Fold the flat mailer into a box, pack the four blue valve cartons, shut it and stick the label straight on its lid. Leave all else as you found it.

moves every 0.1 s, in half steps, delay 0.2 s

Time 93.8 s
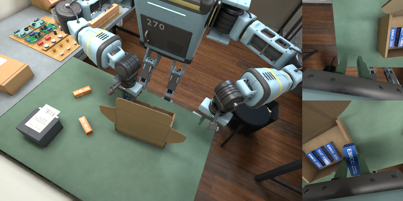C555 R493666361500600501410500543027e438604411 L571660335500600500422500563026e642598363

hold
hold
R497540495
R498578493
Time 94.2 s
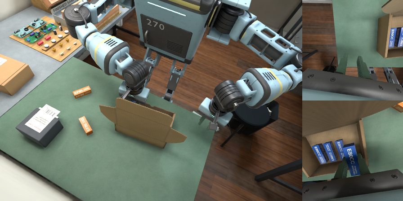C555 R497667358500600500406500533027e440605410 L571660335500600500422500563026e642598363

R497598495
R497588497
R499564502
R501534503500498500508
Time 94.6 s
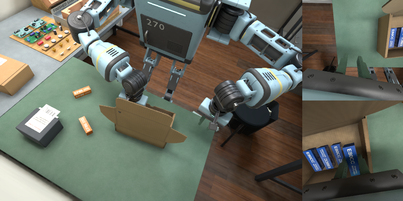C555 R496683356500600500406500533027e443614411 L571660335500600500422500563026e642598363

R500512500
R500504500
hold
hold
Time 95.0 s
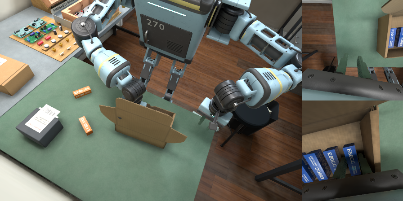C555 R496690357500600500405500532035e444617411 L571660335500600500422500563026e642598363

hold
R500448500 L497494489518480497514
R498398499500502500500 L495488477535460497500
R489384501503506497500 L492484474539454496500
R478400510509512492500 L491486476541452497500
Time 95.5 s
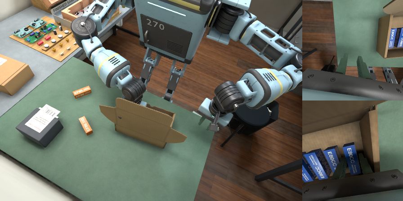C555 R496682357500600500405500533035e442611410 L570659333500600509416495554036e638598361

R462428519516524482500 L491486476539452498500
R451454528524536472505 L488486477539454498500
R441470531529540469500 L486486479541454497500
R440472531529542468500 L486484479541452497500e461504483
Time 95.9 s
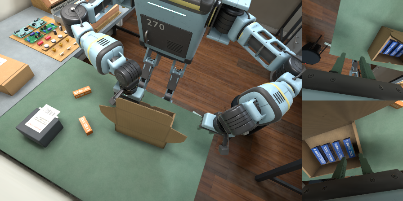C555 R490664360510599508411506545035e432606415 L569655328493593537403486518040e630599356

R438472530529542468500 L487486481539452496500
R441470527529542469500 L485488482539454496500
R442470523531542470500 L482488484539454496500
R446474516529542468500 L482488484539452498500
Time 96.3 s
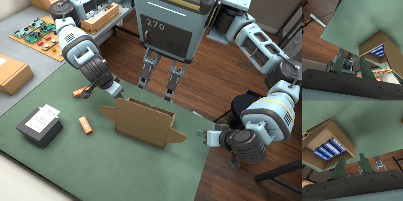C555 R475656367541588522435512575040e421609425 L565652323476575561404490474040e621601352

R454476506529542468500 L480488483536452505500
R461478496528542467500 L475490479533452515500
R471482484521542467500 L471490480528452524500
R478486476516542465500 L468492481524452529500
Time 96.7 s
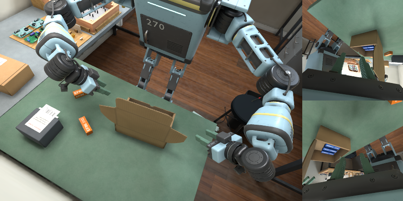C555 R466651368565573523461506592040e415613432 L561649320454559567417497445040e619607352

R486488466509542461500 L468492488524452529500e546544527
R488490458501542458500 L468494490526450530500e555554539
R495492450498544460500 L468498494524450531500e559562546
R500494441498544460500 L472500497522454528500e554558549
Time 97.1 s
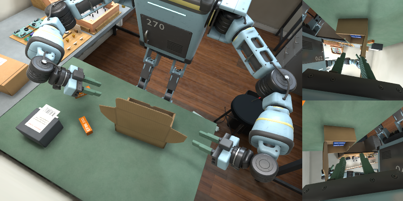C555 R461648362587549505493503600040e413620438 L554648316422534553443496418040e627616358

R504496436497544459500 L484498499513470517500e534536532
R506500437497540463500
R503500459499526477500
R501500484
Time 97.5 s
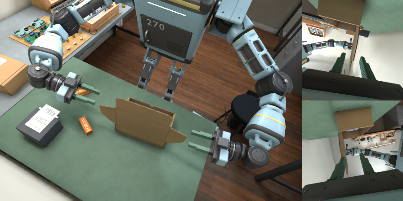C555 R461647350594521475526502597040e416630440 L550647315407514532467500406040e635624364

hold
hold
hold
hold
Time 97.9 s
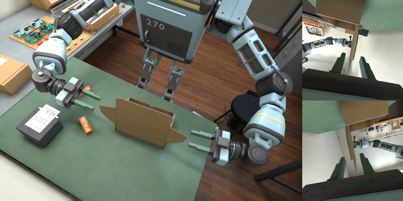C555 R462647346593514467533500594040e416631441 L550647315407515532467500406040e635624364

R533506488500500500482e508500488 L467506512502500501482e487518500
R567512474e521504475 L432512522e475536500
R582514468503500499500 L417516528e466544500
R575512470503504499484 L425514524503496499485e473544506
R548508482502524501500 L455508517503476499500e514538530
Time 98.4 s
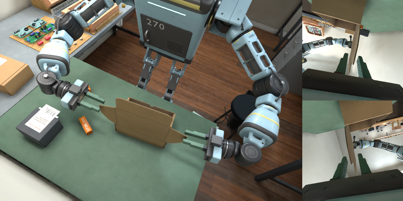C555 R471648342594514467533499594022e420632436 L540649318407514533467501406022e630630365

R518504497501544503500 L487504508501456498500e556528554
R502498507499554502500e458518577 L504498506500446500500e570520563
R502498507499558502497 L504500506500442500500e562518562
R501498503500552500500 L502500501501448498500e547510551
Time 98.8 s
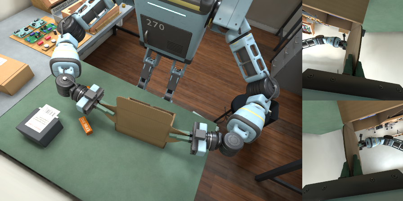C555 R479650339584515448553498585006e416636445 L532651321402515512488502401005e638637374

R500498500498542499505 L501498498500456500500
R501498498498538499500 L501500498498460499500e529482516
R497498501500530500525 L501500503500472500523
R496498501 L499496502499488502500
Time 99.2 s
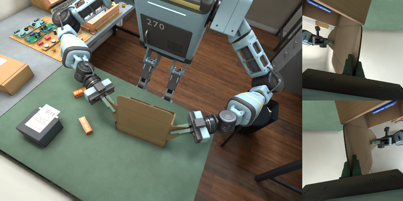C555 R480650340558515420581499559006e409627449 L532651322405516473528501404005e647636382

R499502496500494500530 L495500496500506500540
R502506486500478500500 L490508491500522500500
R500510481502468501500e534574500 L487508487500532500500
R500510481502464501524e535550482 L485506487502536501524
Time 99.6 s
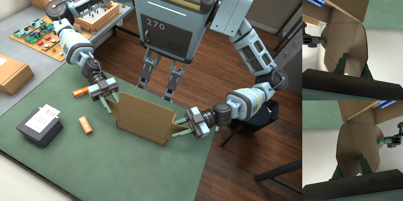C555 R480649340557515419582499558049e410629449 L532650322405515472528501404046e645639382

R507498485499456497500e538526462 L483496493501544503500
R512490489499448497500 L483492501499554502500
R510490495499460497500 L488492505500540500500
L495496503500516500500
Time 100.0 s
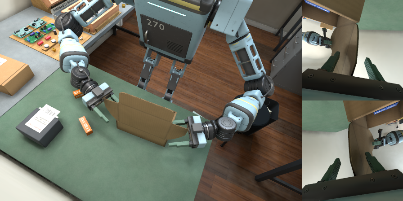C555 R481650336579515440561498579074e418636441 L529651320401514502498502400074e631644375

hold
hold
R512500514500480500522 L498500514500524500522
R522502524500464500536 L496502526500544500536
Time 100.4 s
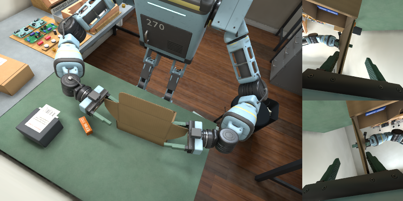C555 R482649336586514450550498586074e420636439 L528650320402514514486502401074e629644373

R524502518500474500500 L491500527500532500500
R523500514 L492502525500512500500
R531500523 L493500535
R537500529 L494500544
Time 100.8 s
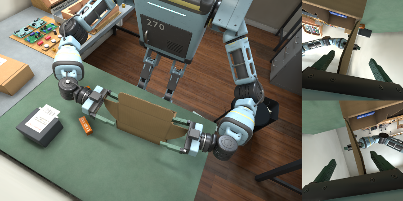C555 R486649339593514465535498594110e423635435 L527650324407514534466502406110e622643369

R540500526 L490500545
R542500520 L484500543
R541504509500500500500 L474504534
R543508497500500500490 L467506525500500500490
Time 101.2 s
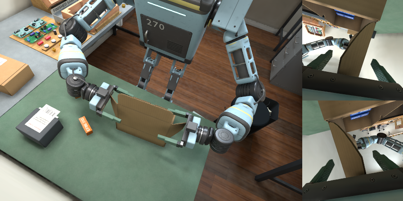C555 R493649345593514466535498594110e421637438 L525650333407514535465502406110e626645372

R544510487 L458508518
R540508481500500500477 L458510512500500500474
R525506489497500501500 L474508508497500501500e489502496
R511506499492500504471 L494506506493498502472
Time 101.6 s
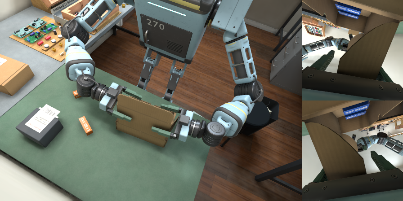C555 R502651344593514466535498594094e425638435 L518651338407514535465502406094e623648372

R508506509488500505500 L501506511488500505500
R508506513483498507500 L502506513484500505500
R509510518479498508500 L503510518479500508500
R510512520474498510500 L506514521474502510500
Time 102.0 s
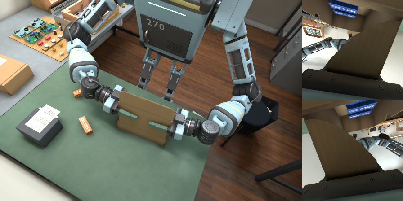C555 R504652344592514464536506593064e425640436 L516653340407514533466494406064e624648374

R512516523471498512500 L505516523472502510500
R512516521471496512500 L506516521472502510500
R510518520473496512500 L506518521472502510500
R511518518473498512500 L505518518472502510500
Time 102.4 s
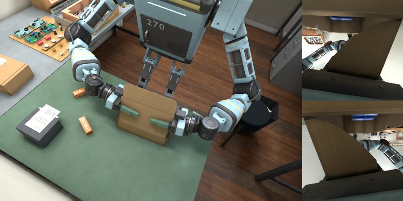C555 R505654348591513461535528590064e425644441 L518655343406513530467473409064e627651378

R511520518471498512500e503516518 L505520518472502510500
R509520518474496510500 L505520518474502510500
R507514511485496508500 L503514511484502505500
hold
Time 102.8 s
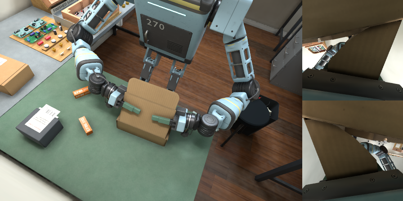C555 R507658351590512458532549581064e425648446 L519659347405512527470451418064e629654384

L497502501500502500500
hold
R504502501500498500520
hold
hold
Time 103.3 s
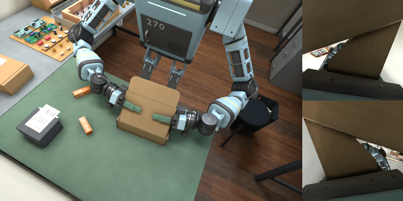C555 R507659352590511458531553579073e426649446 L519659348404512527471447420064e629655384

hold
R495500503
R460496521
R418490539502500501500
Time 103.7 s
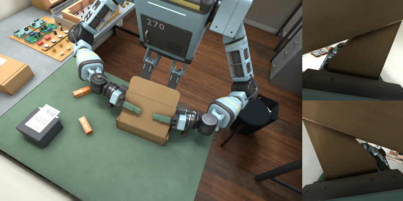C555 R507659353590511458530553579084e426649446 L519659348404512527471447420064e629655384

R397488546 L499504502
R402482542504500499496
R435452513517504506500
R470420482530508510500
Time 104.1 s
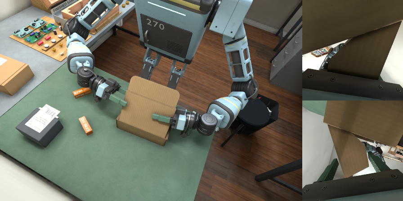C555 R487656361590512458530552580081e416645458 L519659348405512527471447421064e629655384

R486406466534510513500e457394457
R486406464536510514490e466388449
R490406465537510514500
R504416468539510515500
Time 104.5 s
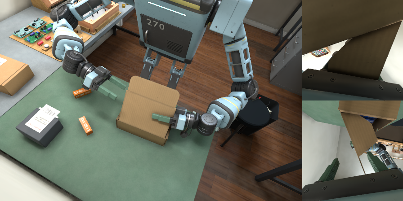C555 R483637356585530458532535588070e407624451 L519659348405512528471447421064e629655384

R545442472534510517500
R582476480529506520500
R600494484525504521500
R596502489522504518500
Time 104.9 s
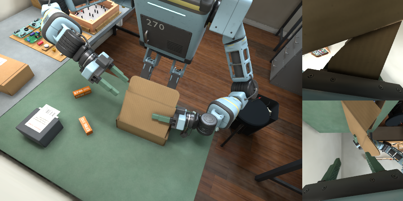C555 R492625351578551463534515593070e410605437 L519659348405512528470447421064e629655384

R565514506513504511500
R531524523e503486497
R510534528
R507544525
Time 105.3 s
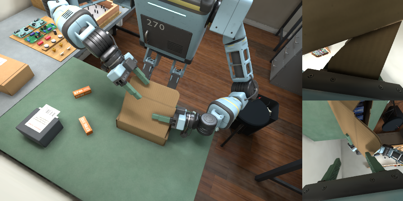C555 R506627352572562467535509593070e416597428 L519660348405512528470447421064e629655384

R505556518
R501560509 L501500498
R498556499
R496550494499500502497
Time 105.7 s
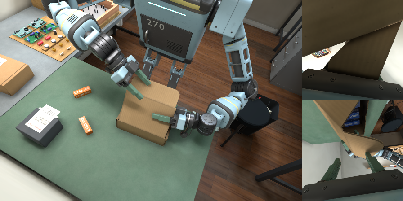C555 R508637356572561468535508593071e415601430 L519660348405511528471446421064e629655384

R496544492
R495538488499500502490
R494530487
R495522488497500501488
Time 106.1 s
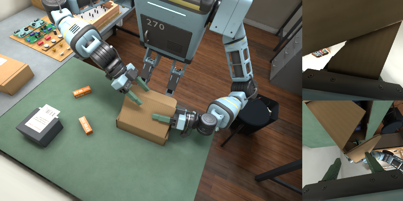C555 R507645355572561468535508593058e416606430 L519660348405511528471446421064e629655384

R496518492
R496510494499500502482
R497508497
hold
